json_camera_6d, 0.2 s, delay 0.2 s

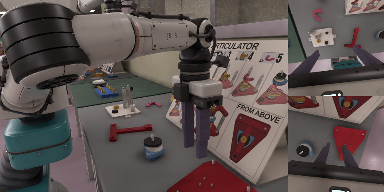R 121 121 516, 6 97 25, 35 22 -91, 44. L -107 -160 892, 7 97 25, 38 21 -90, 128. Base. Camera 1238, -7 -97 -25
{"right": {"position": [0.121, 0.121, 0.516], "rotation": [0.935, -0.147, 0.323, 0.349, 0.217, -0.912], "gripper": 0.044}, "left": {"position": [-0.107, -0.160, 0.892], "rotation": [0.923, -0.155, 0.352, 0.379, 0.210, -0.901], "gripper": 0.128}, "base": [0.000, 0.000, 0.000]}

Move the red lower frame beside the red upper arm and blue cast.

{"right": {"position": [0.140, 0.158, 0.475], "rotation": [0.935, -0.147, 0.322, 0.348, 0.218, -0.912], "gripper": 0.045}, "left": {"position": [-0.107, -0.160, 0.892], "rotation": [0.923, -0.155, 0.352, 0.379, 0.210, -0.901], "gripper": 0.128}, "base": [0.000, 0.000, 0.000]}
